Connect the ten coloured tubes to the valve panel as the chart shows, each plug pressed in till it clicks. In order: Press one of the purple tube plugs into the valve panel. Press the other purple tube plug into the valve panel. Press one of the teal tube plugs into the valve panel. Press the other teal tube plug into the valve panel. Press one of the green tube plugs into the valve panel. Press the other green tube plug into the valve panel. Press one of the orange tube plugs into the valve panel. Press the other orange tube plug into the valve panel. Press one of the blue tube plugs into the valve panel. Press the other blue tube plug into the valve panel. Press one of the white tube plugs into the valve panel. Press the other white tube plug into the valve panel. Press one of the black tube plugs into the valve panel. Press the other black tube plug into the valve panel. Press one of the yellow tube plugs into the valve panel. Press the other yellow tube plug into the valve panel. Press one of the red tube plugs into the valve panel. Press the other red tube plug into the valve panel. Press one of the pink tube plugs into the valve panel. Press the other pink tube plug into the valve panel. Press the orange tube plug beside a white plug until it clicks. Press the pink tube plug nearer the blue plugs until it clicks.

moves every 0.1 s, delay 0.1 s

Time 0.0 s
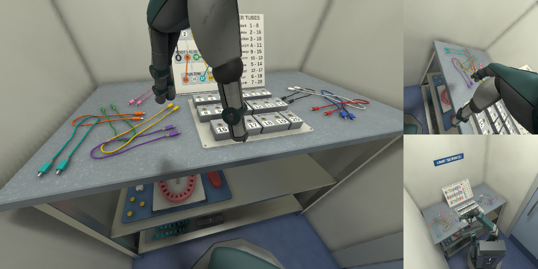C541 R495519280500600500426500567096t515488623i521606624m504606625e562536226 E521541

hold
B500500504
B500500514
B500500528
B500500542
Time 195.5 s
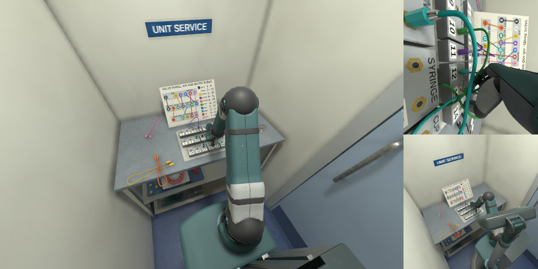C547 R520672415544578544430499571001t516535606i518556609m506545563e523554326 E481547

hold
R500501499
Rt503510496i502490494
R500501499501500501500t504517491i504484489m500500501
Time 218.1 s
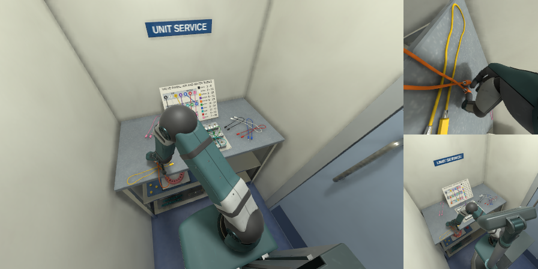C547 R426682366505585553401498513005t517533606i518562607m507543574e482558310 E481547

Rt500503500i500496501
Rt500503500
Ri500496501
Ri501495500
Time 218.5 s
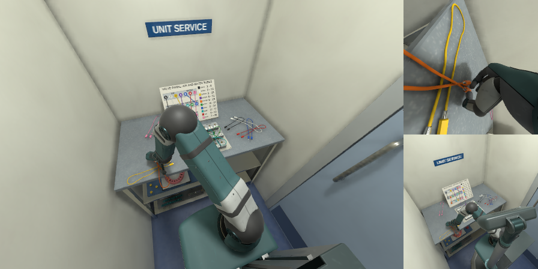C547 R426682366505585553401498513002t517536607i518561608m507543574e482558310 E481547

Rt500498499i500499499
Rt501501498i501496498m500500498
Rt501504497i501494497m500500497
Ri501493498m500500497
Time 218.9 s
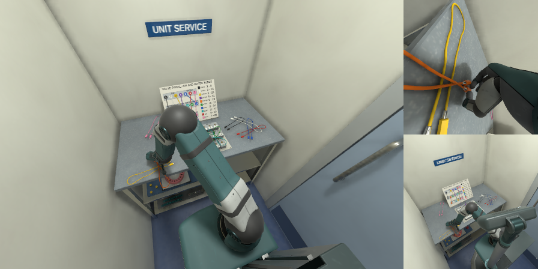C547 R426683366506585552401498513001t517536605i518560606m507543573e482558310 E481547

Rm500500497
Rm500500497
Rm500500497
Rm500500497
Rm500500497
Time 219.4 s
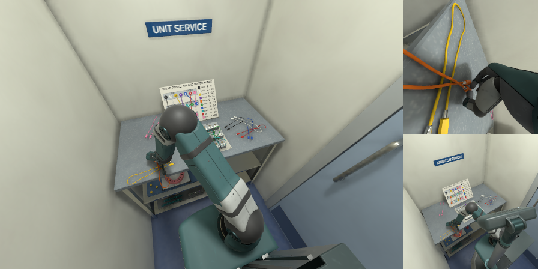C547 R426683366506585553401499513000t518537605i518559606m507543568e483559310 E481547

Rm500500497
Rm500500497
Rt501503499i501496500
Rt500501500i500499500m500500501
Rt500499500i500501500
Rt500496501i500503500
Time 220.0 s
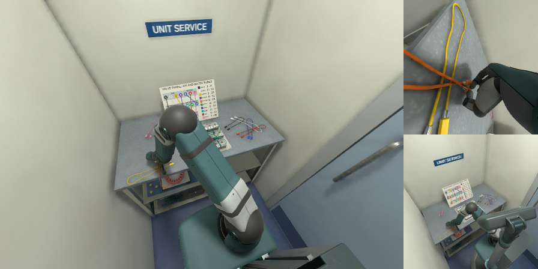C547 R426683366506585553401499513000t518537605i518559606m507543565e483559310 E481547

Rt500494501i499505500
Rt500492502i499507502m500500504
Rt500493501i499508503m500500506
Ri498509504m500500506
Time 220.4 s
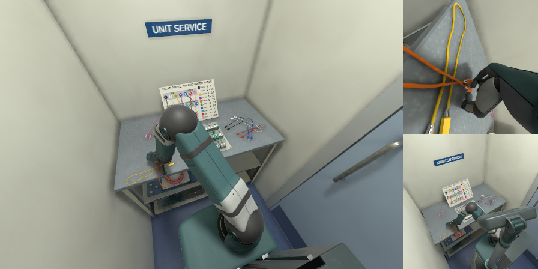C547 R426683365506585552401499513008t517531607i518563604m507543568e482559310 E481547

Rt500498499i498509504m500500504
Ri499507504m500500503
hold
Ri499507505
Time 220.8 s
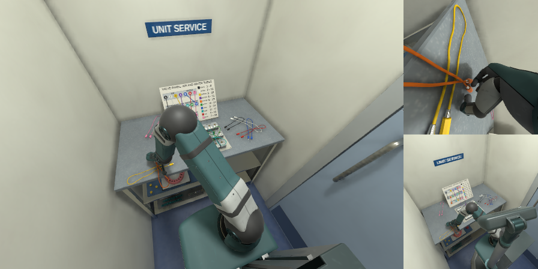C547 R426683365506585552401499513013t518528606i518567606m507543573e482559310 E481547

hold
R502505502
R501495502i499508505
R501484503
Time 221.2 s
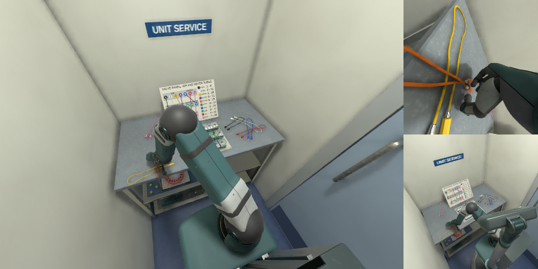C547 R426683365506585552401499513013t518528606i517567607m507543574e482558310 E481547

R501476503i499504502
R503475501i501495498
R502484501i501493497
R500494501
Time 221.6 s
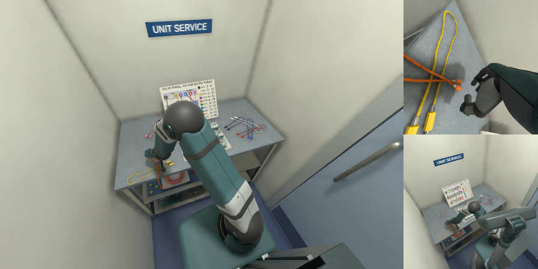C547 R427674365506585552401500512015t517527606i517572610m507543574e487553306 E481547

hold
Ri500499499
R501500500501500500500i500499499
R499502505506496500500t499499500i500497499
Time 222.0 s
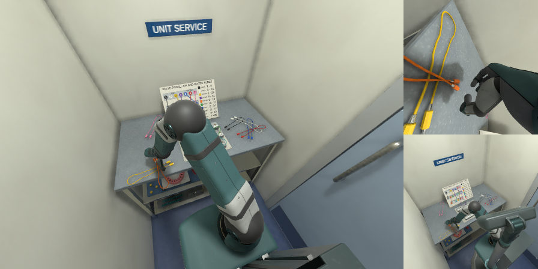C547 R427673365507585552401500512013t517528606i517567608m507543574e488552306 E481547

R497504511512493499500t500500501i500499500
R497505513514492499500t500501500i500498500
R497504512513493499500t500501500i500500501
R498502507509495499500
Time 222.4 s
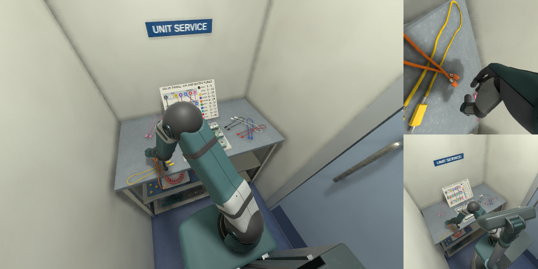C547 R426674370502576565400500503012t517528606i517565607m507543574e486555308 E481547

R499501503504498500500
hold
hold
R499511498
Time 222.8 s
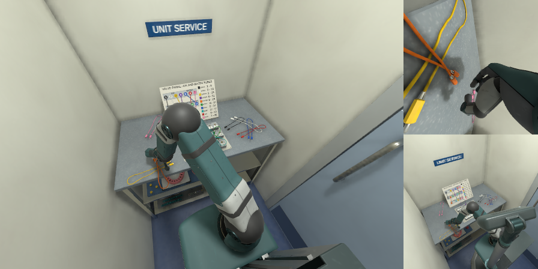C547 R425674371500572570400500500011t517528606i517566608m507543574e485556309 E481547

R498521496500499500500
R498524494
R499519491500499500500
R501511486500498500500
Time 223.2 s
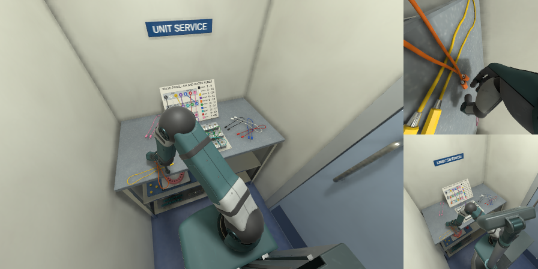C547 R425682369499572569400500499011t517528606i517566608m507543574e482561311 E481547

R501504483500498500500
R501500488500498500500i500500499
hold
R500500499
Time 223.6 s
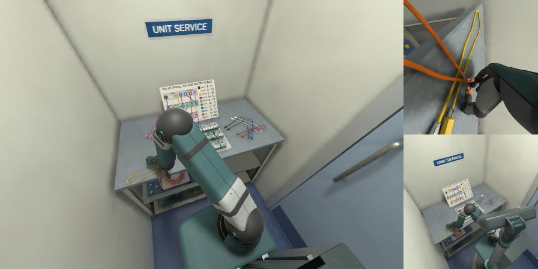C547 R425684364498572569400500496011t517528606i517566608m507543574e480561311 E481547

Rt500505500i500495500
hold
hold
Ri501495500
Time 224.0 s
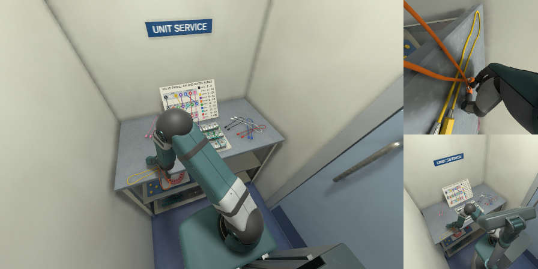C547 R425684364498572569400500496006t517532606i518562608m507543574e480561310 E481547

Ri501495500
Rt501501500
Rt501499499i500499499
Rt501502498i500498497m500500498
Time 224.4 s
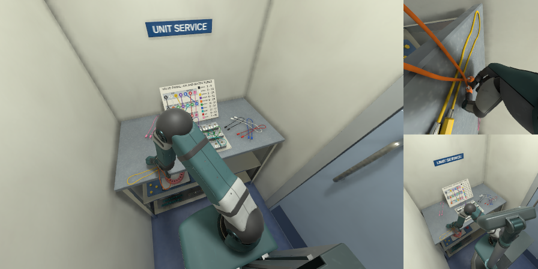C547 R425684364498572569400500496003t517533607i519559608m507543574e480561310 E481547

Rt501505497i501496496m500500497
Rt500505498i501496498
Rt500505499i501494498m500500497
Rm500500497
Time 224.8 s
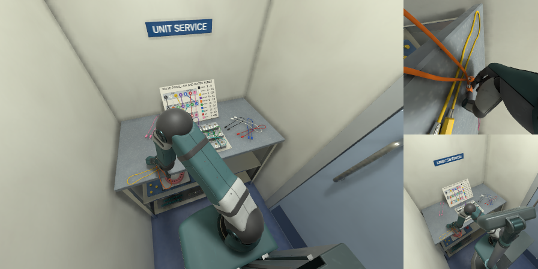C547 R425684364498572569400500496002t518534605i519559607m507543571e480561310 E481547

Ri501493497m500500497
Rt500505499m500500497
Rm500500497
Rt500504498i501494497
Rt500501499i500498499m500500501
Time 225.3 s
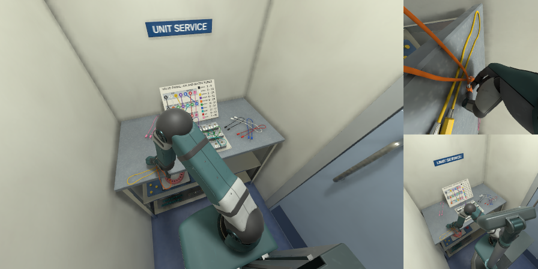C547 R425684364498572569400500496001t518535605i518558608m507543567e480561310 E481547

Rt500499500i500501500
Rt500496502i500503500
Rt500496500
hold
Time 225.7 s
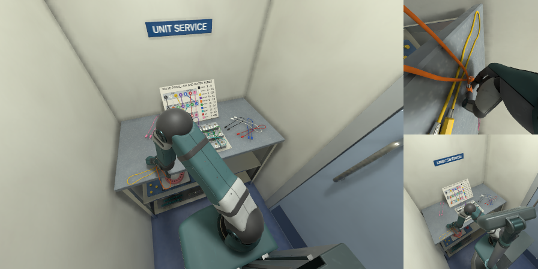C547 R425684364498572569400500496003t518534606i518559608m507543568e480561310 E481547

Rt500500499
Rt500501500
hold
R501500498
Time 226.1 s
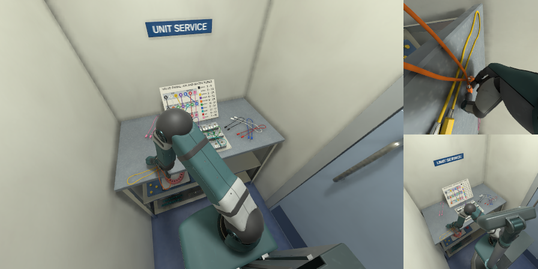C547 R425684364498572569400500496006t518532605i518561608m507543568e480561310 E481547

R501500496
R501500494500499500500
R501500494
hold
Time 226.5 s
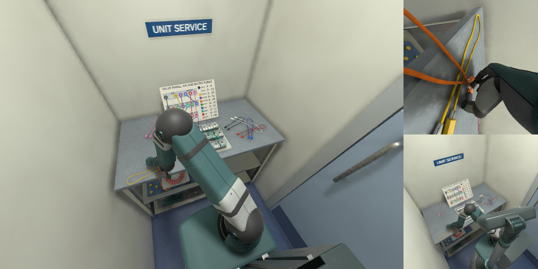C547 R425684362497572569400500496006t518532606i518561608m507543568e480561310 E481547

hold
Rt500504501i501495500m499500506
hold
Ri500497500
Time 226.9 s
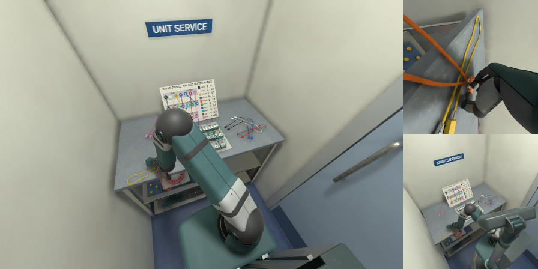C547 R425684362497572569400500495004t518533606i519560609m506543571e480561310 E481547

Rt500500499i500498498
Rt500503497i500496496m500500498
R500500500t500504497i501495496m500500497
Rt500502499i500497498
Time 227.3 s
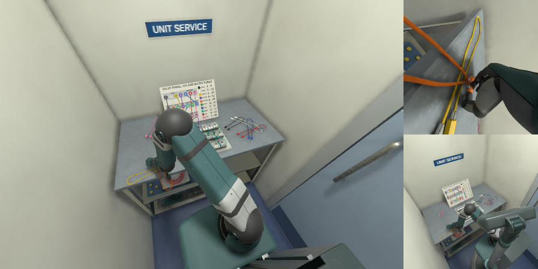C547 R425684362497572569400500495002t518534606i518559608m506543573e480561309 E481547

Rt500501500i500498499m500500497
Rm500500497
Rm500500497
Rm500500497
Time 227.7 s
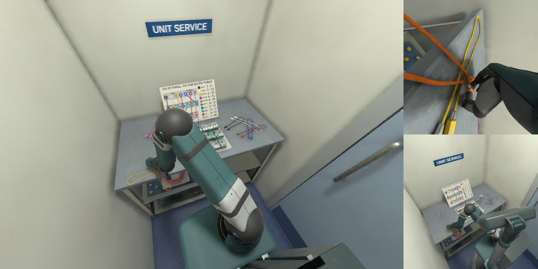C547 R425684362497572569400500495002t518534606i518559608m506543569e480561309 E481547

R500498500i501497498
R500487500t500503499i501496498m500500497
R501472500
R505454501497504502500t500504498i501495498m500501497
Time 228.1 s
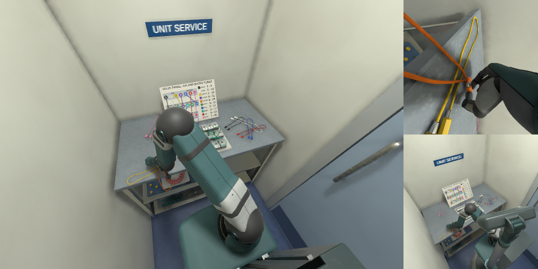C547 R425680362497572569400500495002t518534606i519558608m506543566e481559308 E481547

R510442503493509505500
R520439507487517511500t500505498
R530442511481525516500t501506498i501494497m500501499
R537447513477531519500t501507497i501493496
